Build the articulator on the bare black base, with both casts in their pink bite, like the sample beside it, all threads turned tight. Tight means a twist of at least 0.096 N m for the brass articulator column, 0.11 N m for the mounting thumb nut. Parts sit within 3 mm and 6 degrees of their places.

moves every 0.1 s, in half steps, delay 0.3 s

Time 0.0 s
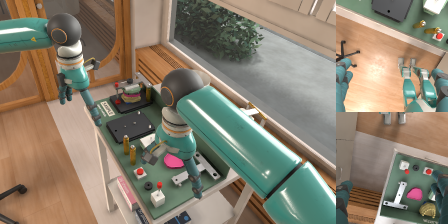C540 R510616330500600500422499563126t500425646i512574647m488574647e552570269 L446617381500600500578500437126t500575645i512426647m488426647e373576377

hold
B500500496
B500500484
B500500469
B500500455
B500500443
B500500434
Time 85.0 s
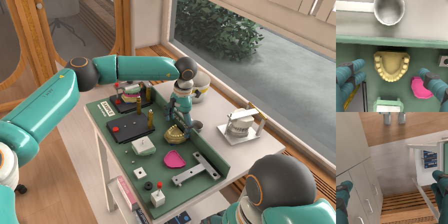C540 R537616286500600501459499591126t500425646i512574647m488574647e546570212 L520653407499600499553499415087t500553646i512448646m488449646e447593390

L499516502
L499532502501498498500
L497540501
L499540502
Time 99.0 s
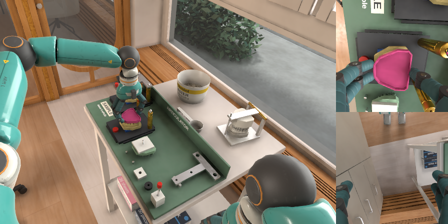C540 R537616286500600501459499591126t500425646i512574647m488574647e546570212 L476652417499600500585501553056t500536645i512463646m488463646e407582391

hold
hold
L500500500498498499500t500497500i500503500m500503500
Lt500499500i500501500m500501500
Lt500501500i500498500m500498500
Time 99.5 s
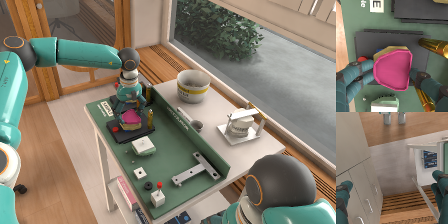C540 R537616286500600501459499591126t500425646i512574647m488574647e546570212 L476653417499600500585501553056t500536645i512463646m488463646e407582391

L500496500502502501500i500499500m500499500
L498478499t500502500i500498500m500498500
L501456498t500503500i500497500m500497500
L508436491498500499500t500511500i500490500m500490500
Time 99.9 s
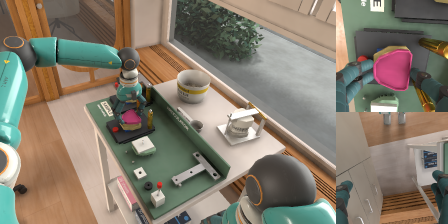C540 R537616286500600501459499591126t500425646i512574647m488574647e546570212 L476653417499600499584501553059t500538645i512462646m488462647e407582391

L516428482i500491500m500491500
L528442465
L543464449
L556492434e539500505
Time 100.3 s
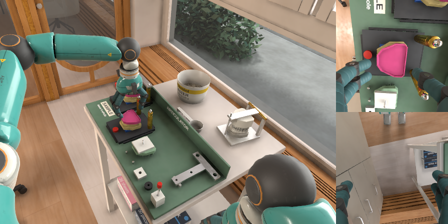C540 R537616286500600501459499591126t500425646i512574647m488574647e546570212 L477643416500600499585501553071t500545646i512456647m488456647e407580391

L565516423
L563538423498498499500
L553550436
L533554461
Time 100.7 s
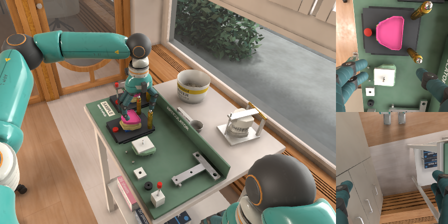C540 R537616286500600500459500591126t500425646i512574647m488574647e546570212 L487637404499600499585501553079t500549645i512452646m488452647e412580391

L515548483
L503528495
hold
hold
